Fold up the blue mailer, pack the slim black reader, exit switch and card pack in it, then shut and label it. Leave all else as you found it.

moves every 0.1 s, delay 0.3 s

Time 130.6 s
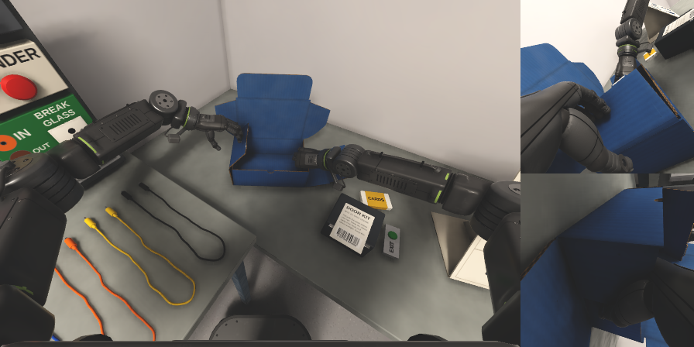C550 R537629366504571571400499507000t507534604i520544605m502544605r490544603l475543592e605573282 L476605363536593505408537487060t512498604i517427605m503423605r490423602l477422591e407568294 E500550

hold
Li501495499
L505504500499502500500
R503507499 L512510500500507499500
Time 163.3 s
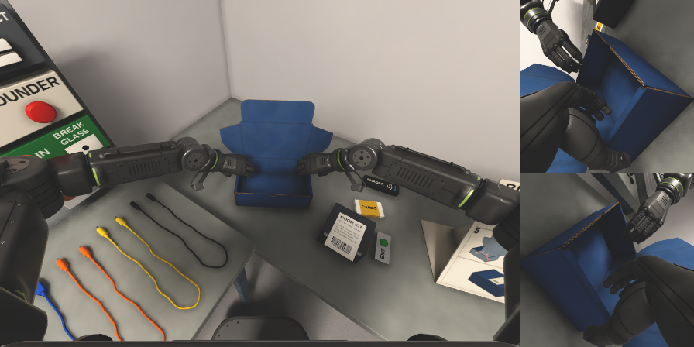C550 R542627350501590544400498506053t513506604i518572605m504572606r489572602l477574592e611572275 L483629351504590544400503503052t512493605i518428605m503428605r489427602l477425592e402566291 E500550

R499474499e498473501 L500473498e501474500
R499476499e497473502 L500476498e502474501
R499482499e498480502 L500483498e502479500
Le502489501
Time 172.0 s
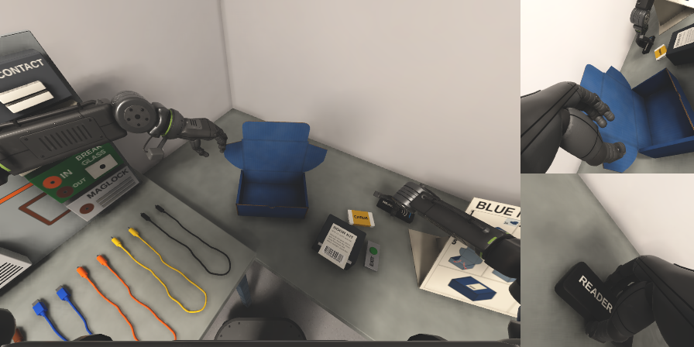C550 R625663338514598489563500578041t513511605i518565605m503565606r490565602l477569593e615586256 L469593342513597520407518469029t512482604i518440605m503440605r489439602l477437592e387552278 E500550

Rt501519497i500492499m500496499r500498500l500499500
Rt501519497i500489499m500494499l500499500
Ri500489498
R500500499t500518496r500497499
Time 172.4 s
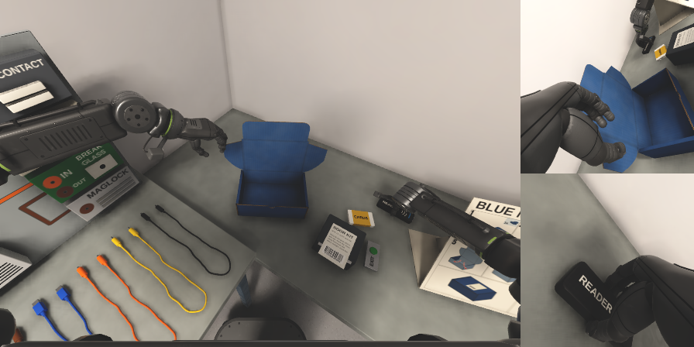C550 R625663338514598489563500578040t513513604i518565605m503565605r490565602l477572592e615586256 L469593342513597520407518469029t512482604i518440605m503440605r489439602l477437592e387552278 E500550

Rl500499500
hold
R499501499
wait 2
R500498499
R500493498
R500478499
R500458499
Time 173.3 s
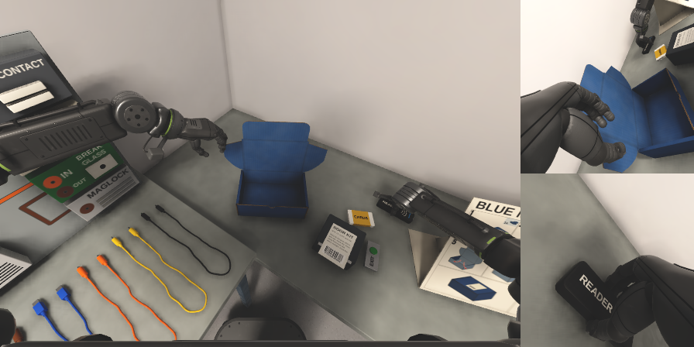C550 R625663338514598489563500578039t513513604i518565605m503565605r489565602l477571592e615587256 L469593342513597520407518469029t512482604i518440605m503440605r489439602l477437592e387552278 E500550

R492447498501496500500
R478451497501490500500
R464462495500483500500
R453471495500479500500e508484494
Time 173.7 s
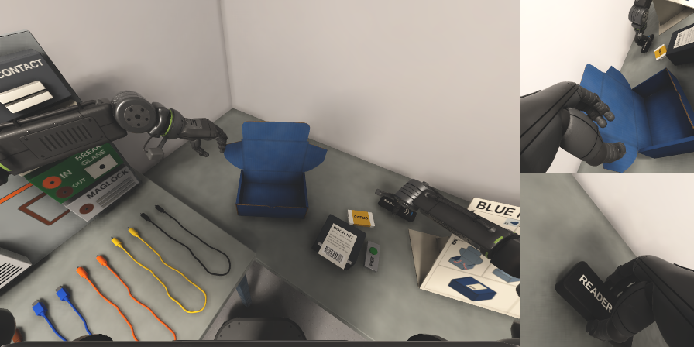C550 R625656337514598489563500578039t513513604i518565605m503565605r489565602l477571592e618582254 L469593342513597520407518469029t512482604i518440605m503440605r489439602l477437592e387552278 E500550

R448476495500476501500
R446478494500475501500
R446479494500475501500
R446480493501475501500t499519497l500499500
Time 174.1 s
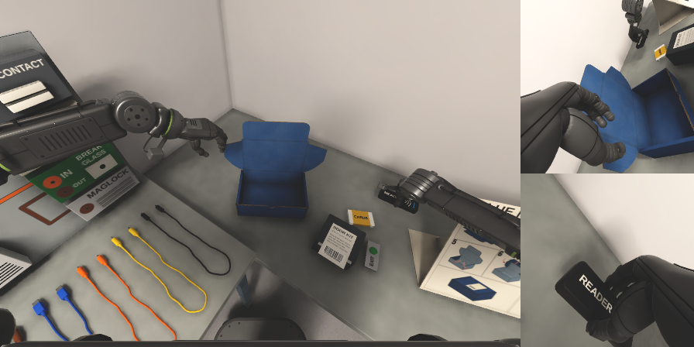C550 R614644337516598492548499588039t513513604i518565605m503565605r489565602l477571592e622576251 L469593342513597520407518469029t512482604i518440605m503440605r489439602l477437592e387552278 E500550

R445480494501475501500
R445480494501475501500
R445479495500474500500
R446479495500474500500
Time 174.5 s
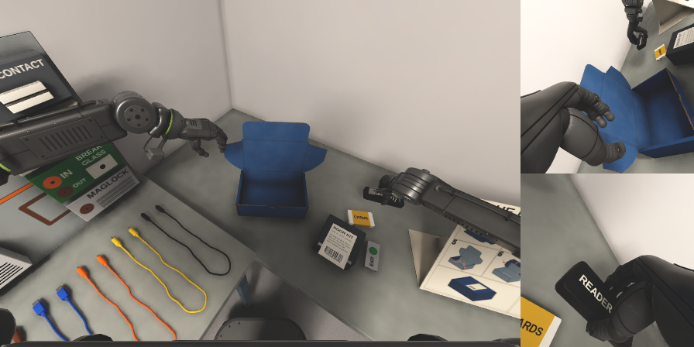C550 R597638336516599497523499597039t513513604i518565605m503565605r489565602l477570592e623574251 L469593342513597520407518469029t512482604i518440605m503440605r489439602l477437592e387552278 E500550

R446479494501474500500
R446479494501475501500
R446479494501475501500
R446480494500475501500e492503518
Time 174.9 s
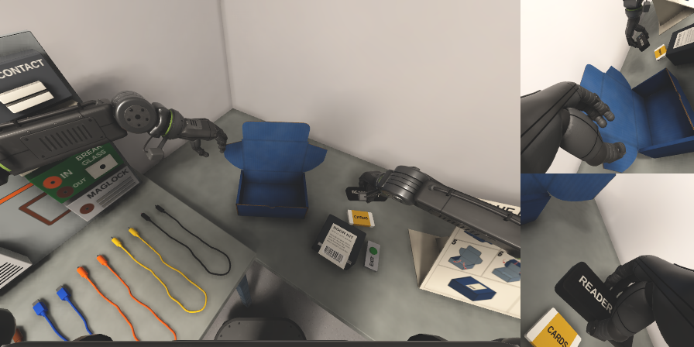C550 R580631334517599502495499600039t512513605i518564605m503565605r489565602l477570592e622575253 L469593342513597520407518469029t512482604i518440605m503440605r489439602l477437592e387552278 E500550

R448484497500475501500
R450493502500475501500
R453502507501475501500
R454508510501475501500
